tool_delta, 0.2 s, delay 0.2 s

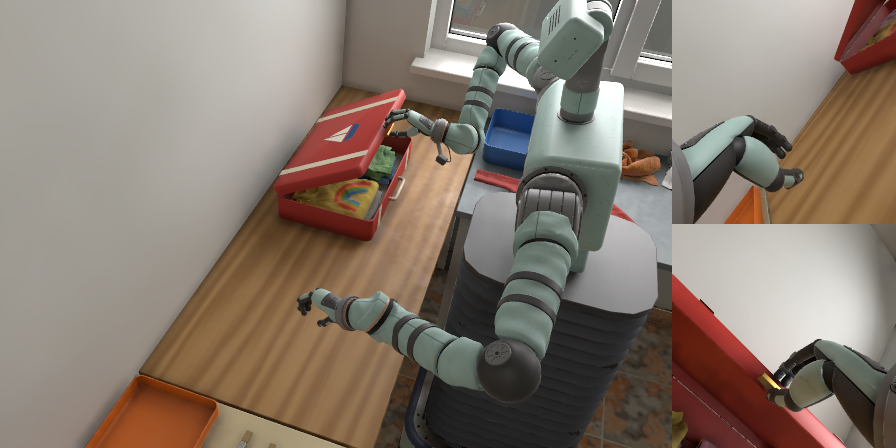R 184 943 1439, -79 54 28, -51 -84 18, 14, tips 13 26 105, 17 52 105, 3 52 105. L 2 1028 867, -31 92 23, 74 38 -56, 25, tips 12 -20 104, 18 -59 105, 3 -58 105. Base. Camera 1171, 3 67 75, 100 -4 0

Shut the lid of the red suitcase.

R500495502499500500498t500502500m500500500 L500500500t500500500i500500500m500500500 B500500500
